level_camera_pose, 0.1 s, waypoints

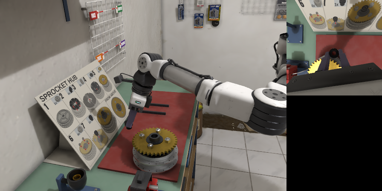R -70 428 712, -36 93 -1, 4 2 100, 29. Base. Camera 558, -2 42 91, 100 5 0
R482607428464593499504502600029 B500500500

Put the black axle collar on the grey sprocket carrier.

R500602415465593493484501599017
